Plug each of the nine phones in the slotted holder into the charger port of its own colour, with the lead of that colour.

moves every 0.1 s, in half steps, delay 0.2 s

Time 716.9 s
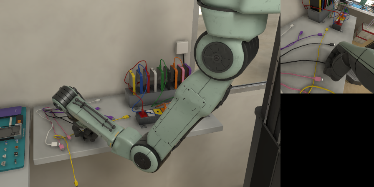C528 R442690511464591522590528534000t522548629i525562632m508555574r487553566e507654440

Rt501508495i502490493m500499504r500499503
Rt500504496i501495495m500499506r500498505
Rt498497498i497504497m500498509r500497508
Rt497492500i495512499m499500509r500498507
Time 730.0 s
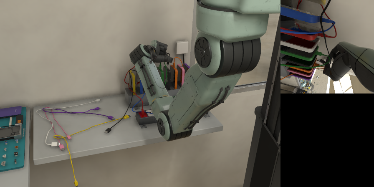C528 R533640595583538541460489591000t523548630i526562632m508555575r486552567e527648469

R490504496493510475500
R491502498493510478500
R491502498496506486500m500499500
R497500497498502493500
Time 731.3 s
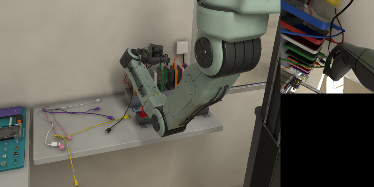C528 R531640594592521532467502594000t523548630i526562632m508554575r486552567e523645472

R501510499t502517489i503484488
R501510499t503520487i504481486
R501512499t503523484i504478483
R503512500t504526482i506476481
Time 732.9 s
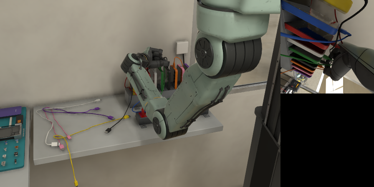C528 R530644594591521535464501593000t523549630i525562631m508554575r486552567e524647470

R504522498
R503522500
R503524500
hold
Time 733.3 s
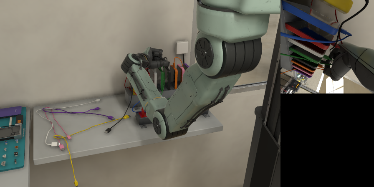C528 R530644594591521535464501593000t523549630i525562631m508554575r486552567e524647470

hold
hold
R503512500500500497500t504527480i506475479m500500502r500499501
R500500500500500500500t502514489i503488489r500498505
R500498500t500497498i500505498m500499508r500498507
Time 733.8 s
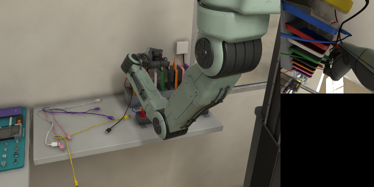C528 R530644594591521535464501593000t523549630i525562631m508554575r486552567e524647470

R500500500t499490500i498512500m500499512r501496509
R499496499t499489500i498512500m500500513r501498508
R497494497t500491501m499501510r500499506
R488490495t500497500m499501507
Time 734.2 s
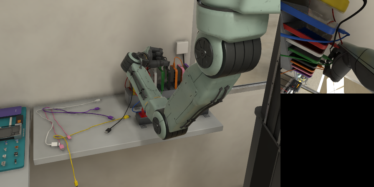C528 R530644594591522535464501593000t522543628i524569630m508552585r486548575e524647470

R475484492i499502500m500500501
R460472478496498504500t500501500m500500498
R447464463491494510500i500499500
R437462447486492519500
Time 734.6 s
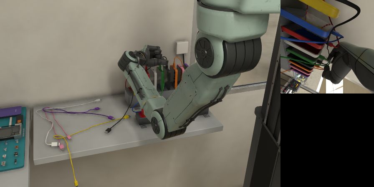C528 R526641592591522535464501593007t522538629i524576630m508553592r486548580e522646470

R431466433479490527500
R427480422471486536500i500499500
R428496412466484542500
R429514408463482545500
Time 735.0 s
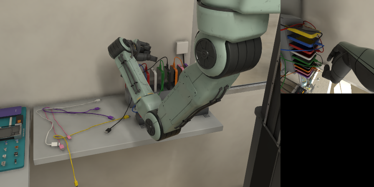C528 R511634579583542538456506590006t522538629i524575630m508553590r486548580e518646468

R431532409463482545500
R435546413463482545500
R439558419461482543500
R443570425461482543500
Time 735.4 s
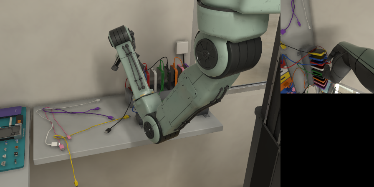C528 R494640559558575533440511579006t522539629i524575630m508553590r486548580e516647465

R446580431462484546500
R452588433462484546500
R454592438463482545500
R460590446467484540500
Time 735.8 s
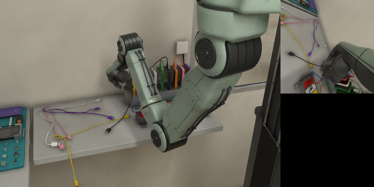C528 R480656542526595515426509567006t522539629i524575630m508553590r486548580e522652460

R466584454472488534500
R474570466480492525500
R485554478485494516500
R492536491492496509500
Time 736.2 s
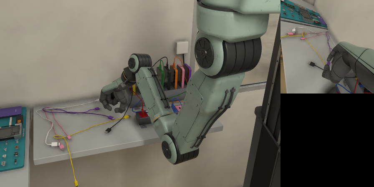C528 R471675530499600495417502556006t522539629i524574630m508553590r486548580e531657452

R498522496
hold
R500502500
hold
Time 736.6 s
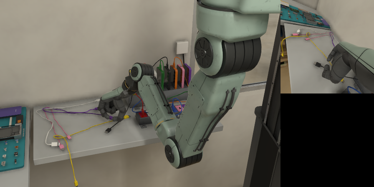C528 R469682527494599490416500554006t522539629i524574630m508553590r486548580e533659449

hold
R500514500500502500500
R499528499
R497538497
R497540497499502501500
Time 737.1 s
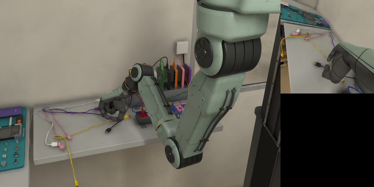C528 R469683528494599490416500555006t522539629i524574630m508553590r486548580e533659448

R498534496
R500520497
hold
R500504497
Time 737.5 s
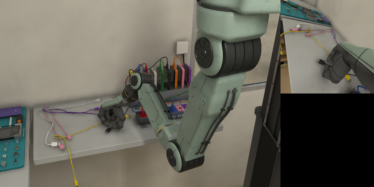C528 R468691527493599489417500555006t522539629i524574630m508553590r486548580e534660446

Ri500498500m500500499
Rt501503499i501496499m500500497r500500497
Rt501507497i501492497m500499496
Rt502517492i503484492m500500496r500500496
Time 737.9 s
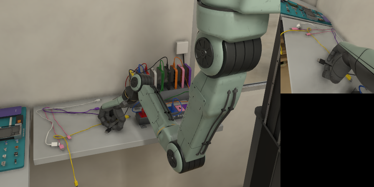C528 R468692527493599490417500555005t522539628i524574630m508553589r486548580e534660445

R500502500t504525486i505478486m500500496r500500496
Rt504524486i505479486m500500496
Rt503520489i504482490m500500496r500501497
Rt502516492i503485492m500500496r500501497
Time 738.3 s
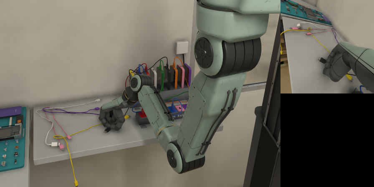C528 R468693527493599489417500555000t523548625i525565627m508553584r486548575e534660445

Rt502514493i503486493m500500496r500501497
Rt501511495i502489495m500500496r500501497
Rm500500497r500501497
Rt502513493i503487493m500501497r500501497
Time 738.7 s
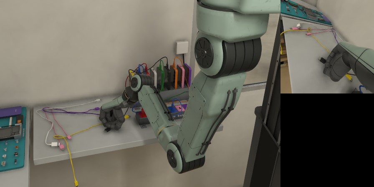C528 R468692527493599489417500555000t523549627i525564629m508553579r486550571e534660445

R500502500t502517490i503485490
Rt503520488i504482488m500501499r500501498
R500500500t503523486i504480486r500501499
R500494500t504525483i505477483
R500486500
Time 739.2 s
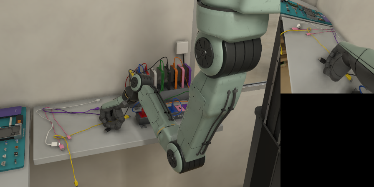C528 R468692527493599489417500555000t523549628i525564629m508554576r486551568e534660445

R500476500t503522486i504479486m500501498r500501499
R500470500t502518489i503482489r500501498
R500478500t502514491i503486491
Rt501514492i502486492r500501500
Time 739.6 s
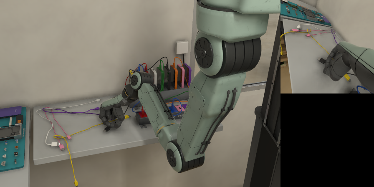C528 R468689527493599489417500556000t523550628i525564630m508554575r486552567e534660446

Rt501514491m500500501r500500501
hold
Rt501515491i502486491r500499501
hold
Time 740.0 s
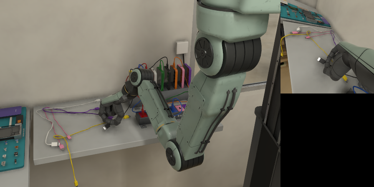C528 R468686527493599489417500555000t524549629i526563631m508555574r486553566e534660447

Rm500500501
hold
R500498500501500499500
R503488500503504497500
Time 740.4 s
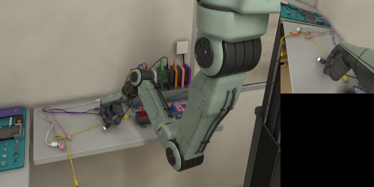C528 R468687527493599489417500555000t523549629i525563631m508555575r486552567e534660447

R506476500502508494500
R514460499503512487500
R525444499504518480500t502517490i503484490
R541430499510526474500t503520487i504482487
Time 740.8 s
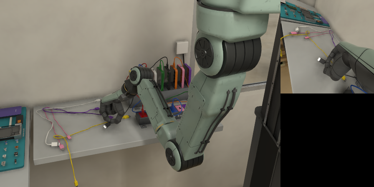C528 R469684527495599491419501558000t523549629i525563631m508555575r486552567e533660447

R555420501514532469500t504522485i505479485
R574420504515534465500t504525482i505476482
R587428508518536462500t505527480i506474480
R596442516518538462500t505530477i507472477
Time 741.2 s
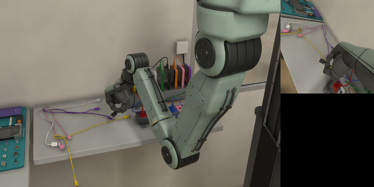C528 R478669527512599498432510573000t523549629i525563631m508555576r486552567e530658449

R603456522516538461500
R611474529513538458500
R615486533510538458500
R617494537506540457500
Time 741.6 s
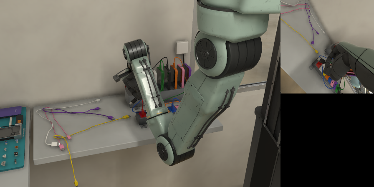C528 R500656531538592503459514590000t523550630i525563631m508555576r486552567e527657451

R620498540506542457500
R620500545506542457500
R619502550506542457500
R614508553509540457500
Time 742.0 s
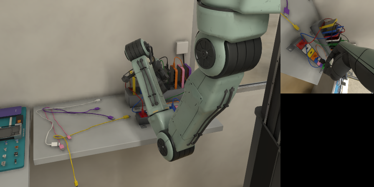C528 R527653538563577492493516598000t523550629i525563631m508555576r486552567e527656455

R608516553512538457500
R592524550512532462500
R576534544511528467500
R563542537510524471500
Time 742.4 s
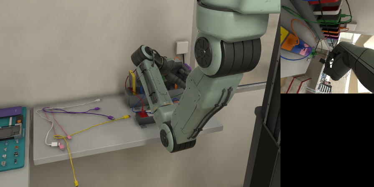C528 R553654548578555472529507595000t523550629i525563631m508555576r486552567e530653462

R548548530507518477500
R532546521505512486500
R519540512502506491500
R509526505501502496500
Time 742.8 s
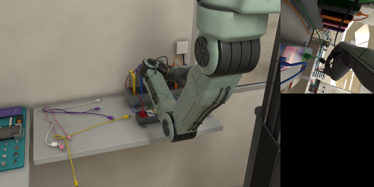C528 R567662556582540459547493588000t523550629i525563631m508555576r486552567e532649470

R503514500t505528479i506474479
R500506500t504524483i505477483m500500498r500501499
R500504500t503521486i504480486m500501497r500501498
Rt502517489i503484489
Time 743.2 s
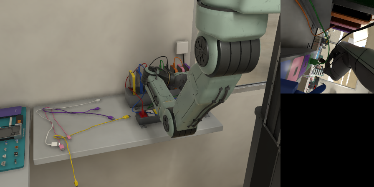C528 R570668557582537457550490586000t523550629i525563631m508555576r486552567e532647472

Rt502515490i503485490m501500500
Rm500499502r500500501
hold
hold
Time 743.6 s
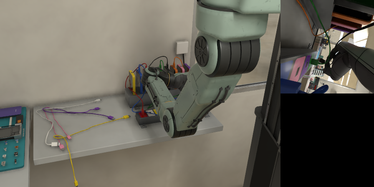C528 R570669557582537457549490586000t523550630i525563631m508555573r486552565e532647472

R500500500500492500500
R500500500497482500500m500500501
R499500499493470502500r500499501
R496498499490458502500t502517489i503484489
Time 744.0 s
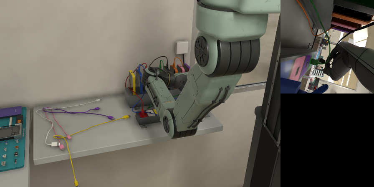C528 R570669558583538459547490588000t523550630i525563631m508554575r486552566e532648471

R497500497489446501500t503520487i504481487
R499500499489440501500t504524483i505477483
R499500499489442501500t504526480i505475480
R500500500489448501500t505529478i506473478
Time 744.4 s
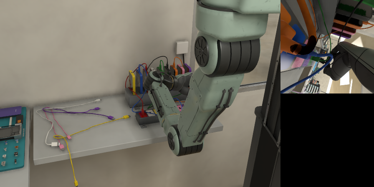C528 R570669559592537484518497598000t523550630i526563632m508554576r486552567e536657456

R500500500493462499500t506530476i507472476
R500498500497476500500
R500500500497488500500t506529477i507472477
Rt505526481i506475481m500500499r500501499
